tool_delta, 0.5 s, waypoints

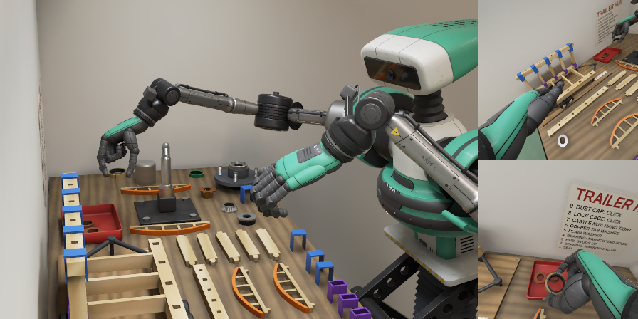R -276 535 1538, -1 91 -42, -100 1 5, 25, tips 16 18 124, 15 70 125, 7 45 63, -10 43 56, -22 42 51. L 98 427 1060, -1 96 26, 100 0 4, 0, tips 64 -96 80, 23 -80 105, 5 -84 111, -13 -78 106, -31 -69 91. Base. Camera 1541, 1 31 95, 100 -2 0

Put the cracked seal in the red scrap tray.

R519547588490489523484t501518497i502483495m500500500r500499500l500500500 L499500500499501501500i500500500m500500500r500500500l499500501 B500500500
